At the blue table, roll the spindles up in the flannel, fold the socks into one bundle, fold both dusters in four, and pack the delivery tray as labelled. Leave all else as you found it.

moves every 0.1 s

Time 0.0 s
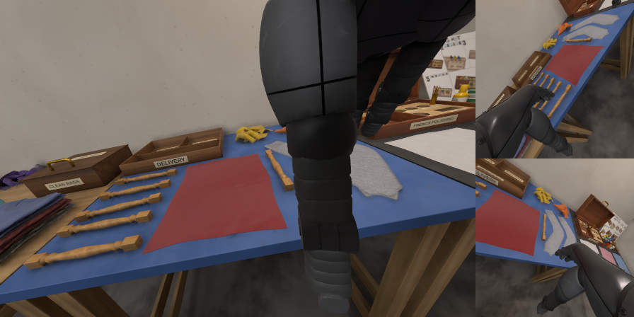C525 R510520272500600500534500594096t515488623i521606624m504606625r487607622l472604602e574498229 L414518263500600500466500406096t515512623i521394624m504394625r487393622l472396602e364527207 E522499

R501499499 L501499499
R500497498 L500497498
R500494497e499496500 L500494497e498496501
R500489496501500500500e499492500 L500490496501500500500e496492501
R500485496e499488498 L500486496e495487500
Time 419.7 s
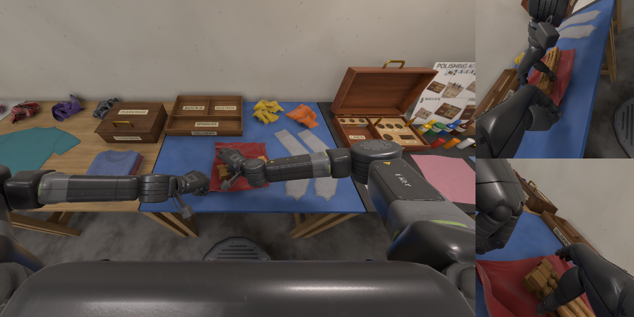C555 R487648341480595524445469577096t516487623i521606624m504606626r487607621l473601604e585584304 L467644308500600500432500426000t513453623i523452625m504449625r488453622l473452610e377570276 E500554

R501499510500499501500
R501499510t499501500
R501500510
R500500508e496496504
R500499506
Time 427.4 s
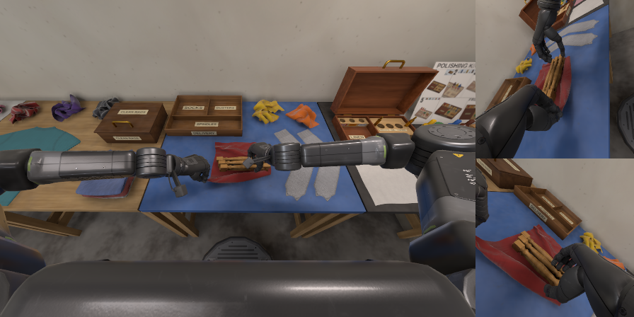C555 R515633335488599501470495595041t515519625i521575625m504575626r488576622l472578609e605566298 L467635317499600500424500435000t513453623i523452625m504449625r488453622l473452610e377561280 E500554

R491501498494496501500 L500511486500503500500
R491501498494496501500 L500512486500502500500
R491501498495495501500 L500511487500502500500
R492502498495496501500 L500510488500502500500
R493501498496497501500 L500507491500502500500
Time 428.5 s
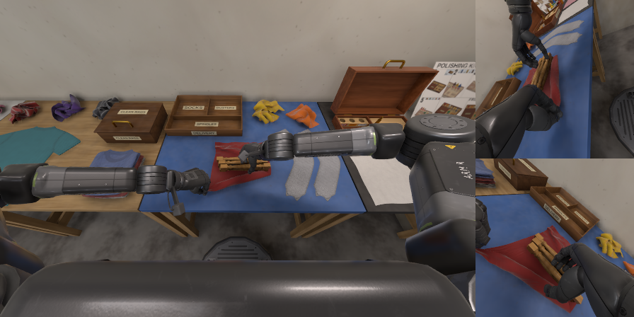C555 R509635333486598487461507592041t515519625i521575625m504575626r488576622l472578609e600563302 L467643309500600500421500439000t513453623i523452625m504449625r488453622l473452610e376566277 E500554

R498501496t500489500i500511501m500511500r500510500l500511500 L500504498500503497500
R496501495501499499500t500486500i500513500m500513499r500513500l500512499 L499507497500505496500
R495501495t500490500 L499507497501505496500
R494501494 L499507497501505496500t504483493
R494501493 L499508497500506496500
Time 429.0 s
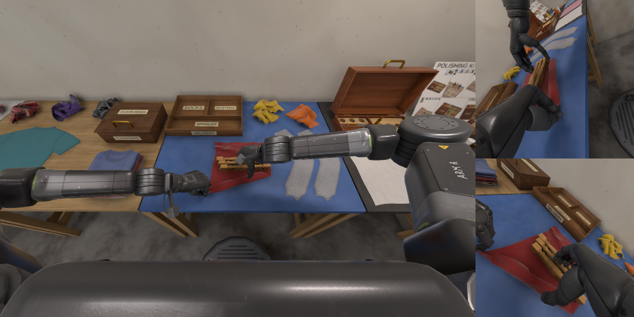C555 R507636331487598487460507591068t515505625i521588625m504588625r488589622l472590609e598565303 L467646308505600500417505445000t513453623i523452625m504449625r488453622l473452610e375566275 E500554

R492501492501500499500 L499507498500505496500
R491502492 L500504498500503497500
R490503491501499499500 L500502498500502498500
R490503490501499499500
R489503489501499498500
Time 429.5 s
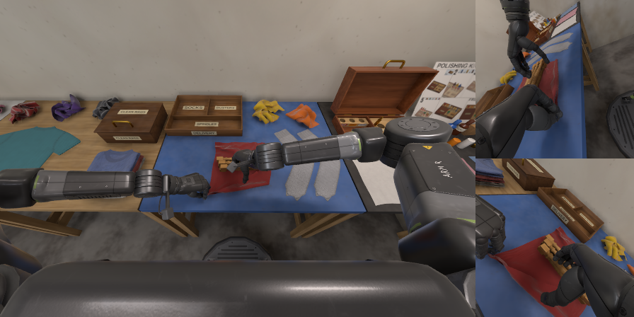C555 R501637327489599489459506591070t515504625i521589625m504589625r488590622l472591608e594568305 L466649307511599500413509451000t513453623i523452625m504449625r488453622l473452610e375566275 E500554

R489503489501499498500
R489504489
R489504489501500499500
R489504490502500499500
R490505491502499499500e487504504
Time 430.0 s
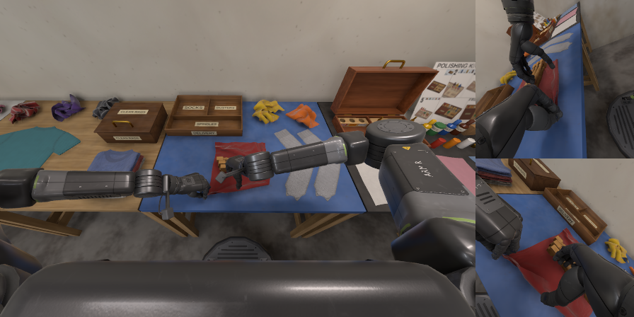C555 R495640322492599491459505591070t515504625i521589625m504589625r488590622l472591608e587572307 L466649307511599500414509451000t513453623i523452625m504449625r488453622l473452610e375566275 E500554

R494510493
R498513496
R500515498
R501515498
R501514498500500500500
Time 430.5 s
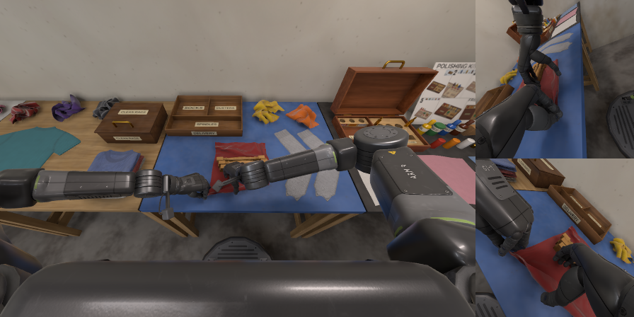C555 R493647320492599491458505591070t515504625i521589625m504589625r488590622l472591608e584576307 L466649307511599500414509451000t513453623i523452625m504449625r488453622l473452610e375566275 E500554

R502513497499500499500
R506507495497500498500
R510501492494501498500
R513498491493501497500e506490502
R514497491492501497500
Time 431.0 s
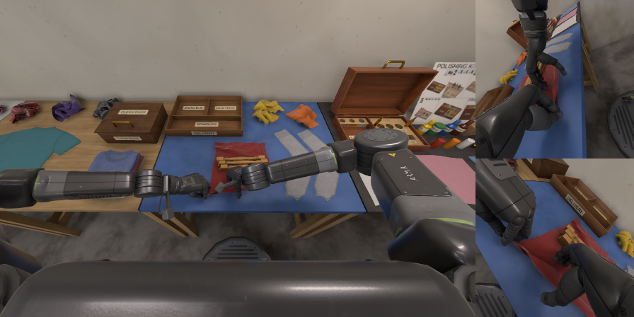C555 R497651317496599484459513590070t515504625i521589625m504589625r488590622l472591608e585576307 L466649307511599500414509451000t513453623i523452625m504449625r488453622l473452610e375566275 E500554

R513497492492501497500
R513496492493501497500
R514497493494501497500
R514498494494501497500
R513498495494501498500
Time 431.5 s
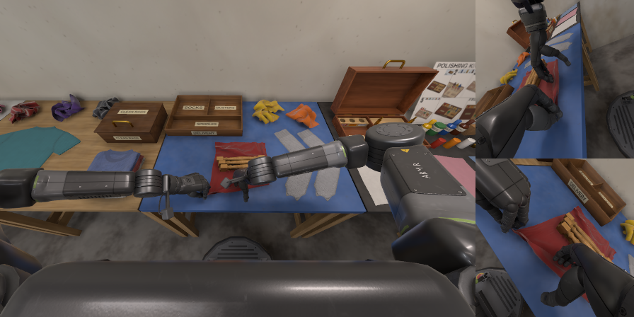C555 R504649313501596472462527589070t515504625i521589625m504589625r488590622l472591608e589572306 L466649307511599500414509451000t513453623i523452625m504449625r488453622l473452610e375566275 E500554

R512497496495501498500
R512498497496501498500
R510498497496501498500
R509499497497501499500
R508499497498501499500
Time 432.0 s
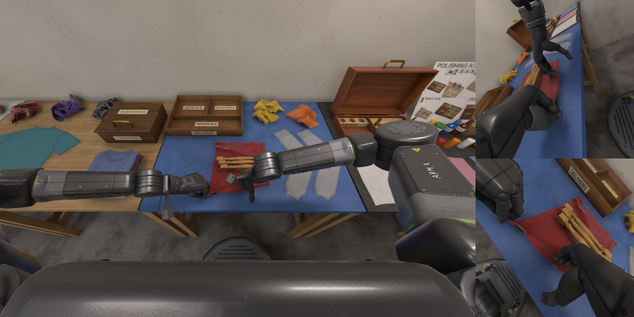C555 R509649311503593464465534587070t515504625i521589625m504589625r488590622l472591608e593570305 L466649307511599500414509451000t513453623i523452625m504449625r488453622l473452610e375566275 E500554

R506499497498500499500
R504498498498500499500e500495501
R503499499e500495501
hold
hold
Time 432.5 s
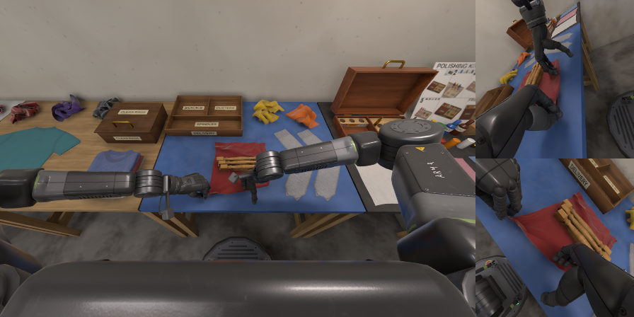C555 R511649310504592462466537586070t515504625i521589625m504589625r488590622l472591608e593569305 L466649307511599500414509451000t513453623i523452625m504449625r488453622l473452610e375566275 E500554

hold
R502493499502501501500t500494500i500506500m500506500r500506500l500505498
R504487499504501501500t500489500i500510501m500512501r500512500l500510496
R506481499506502502500t500485498i500516499m500516500r500515500l500513494
R508478502507503503500m500512500
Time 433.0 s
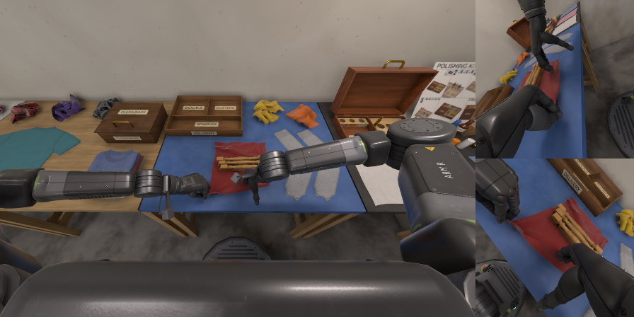C555 R513643310501595468467531589096t515492624i521603625m504602626r487603622l472602604e596567304 L466649307511599500414509451000t513453623i523452625m504449625r488453622l473452610e375566275 E500554

R510481511510504502500r500506500
R513487521512505500500
R514492528513505500500
R515494531513505500500e509495495
R515496531513505499500
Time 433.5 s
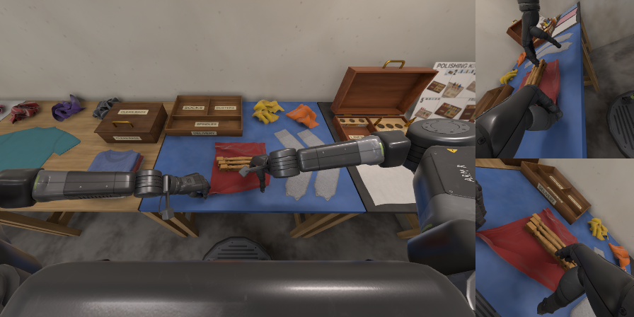C555 R519638324498599489475510596096t515488623i521606624m504606625r487607622l472604602e602565300 L466649307511599500414509451000t513453623i523452625m504449625r488453622l473452610e375566275 E500554

R514495531513505499500
R514495531513505500500
R514496531513505500500
R514496531514505500500e503502497
R514498530513505499500
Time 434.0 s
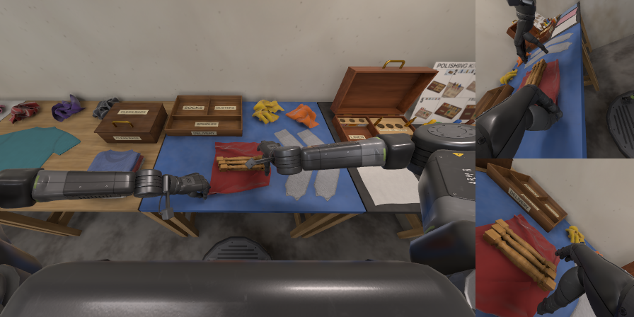C555 R526636340499599511483489598096t515488623i521606624m504606625r487607622l472604602e605566298 L466649307511599500414509451000t513453623i523452625m504449625r488453622l473452610e375566275 E500554

R511508525511505500500
R507519518508505501500
R504524511505504500500
R501523505503502500500
R500519501
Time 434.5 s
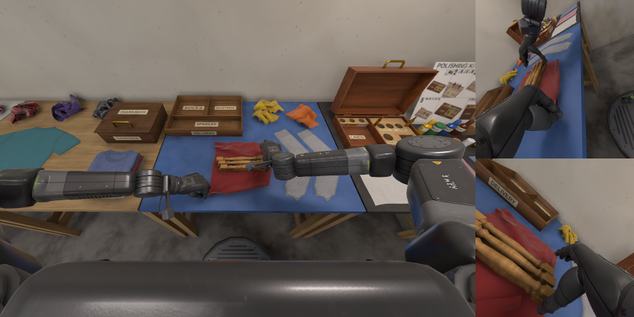C555 R529646350500597524490476597096t515488623i521606624m504606625r487607622l472604602e603574297 L466649307511599500414509451000t513453623i523452625m504449625r488453622l473452610e375566275 E500554

R501513500e496506501
R500507503 Le501498502
R499502506
R499499507
R500499507
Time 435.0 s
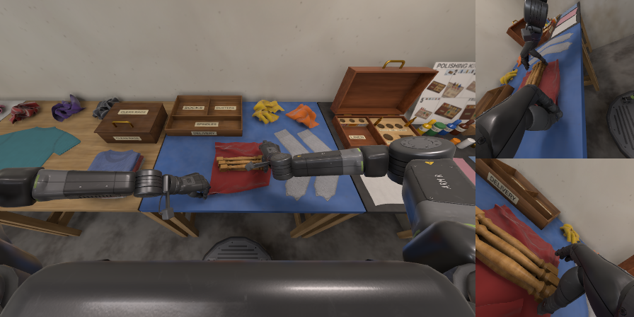C555 R529649353500597524490476597096t515488623i521606624m504606625r487607622l472604602e601575298 L466649307511599500413509451000t513453623i523452625m504449625r488453622l473452610e375565275 E500554

R500498508
R500498508t501500500
R499499507
R499499507
R499499507
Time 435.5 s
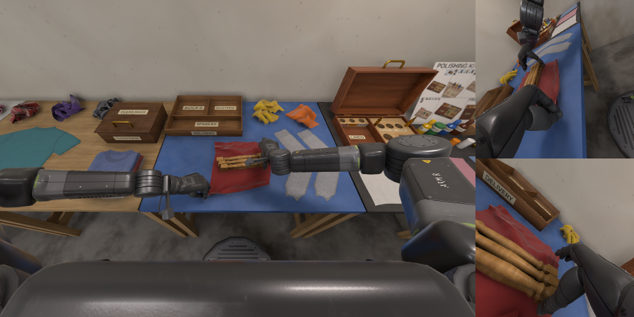C555 R529649357500597524490476597096t515487622i521606624m504606625r487607622l472604602e600575299 L466649307511599500413509451000t513453623i523452625m504449625r488453622l473452610e375565275 E500554

R499499508t501501500
R500499507t501502500
R500499507
Rt500502500
Rt500503501
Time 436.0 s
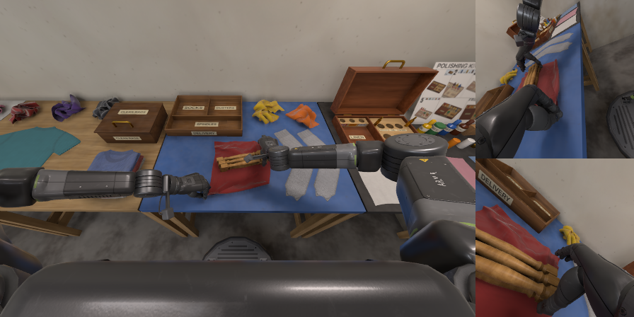C555 R528649361500597524490476597096t516489622i521606624m504606625r487607622l472604602e598575300 L466649307511599500414509451000t513453623i523452625m504449625r488453622l473452610e375565275 E500554

Rt500503501
Rt500503501
hold
hold
hold
Rt499501500
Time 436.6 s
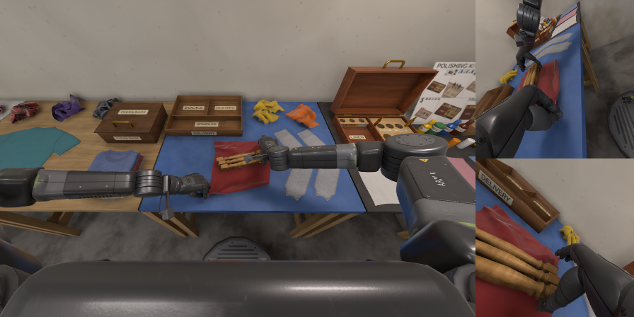C555 R528649361500597524490476597096t516492623i521606624m504606625r487607622l472604602e598575300 L466649307511599500414509451000t513453623i523452625m504449625r488453622l473452610e375565275 E500554

hold
Rt499499500
R501495497t500497500
R501489493t500497500
R501482490498500500500t500497500e506488500
R501479489496501500500e507483501
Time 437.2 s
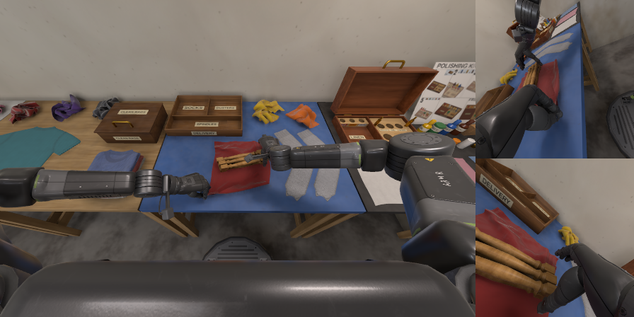C555 R528645358500597523490477597096t515488623i521606624m504606625r487607622l472604602e600572300 L466649307511599500414509451000t513453623i523452625m504449625r488453622l473452610e375565275 E500554

R501480491495501501500e505485501
R500483492495501500500e504487501
R500488495497501500500e502491501
hold
R501499499
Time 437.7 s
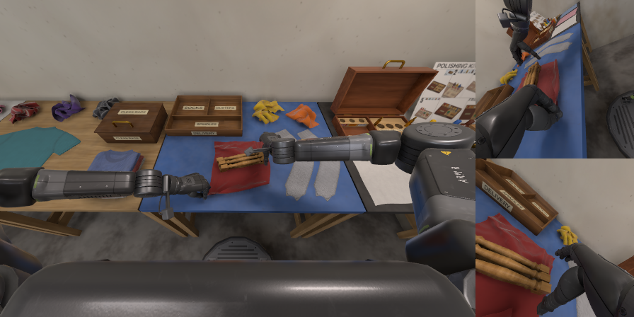C555 R528638355500598517492483598096t515488623i521606624m504606625r487607622l472604602e602567300 L466649307511599500414509451000t513453623i523452625m504449625r488453622l473452610e375565275 E500554

hold
Rt500501500i500499500m500499500r500499500l500499501
R500499497499500500500t500506501i500494501m500493500r500493500l500495503
R499498495498501500500t500512501i500489501m500488500r500488500l500491505
R499497493497501500500t500516501i500486501m500488500r500489500l500491504
R498497491496502500500t500514500i500488500m500488500r500489500l501490504
R498497489496502500500t500513500i500489500m500488500r500489500l501491503
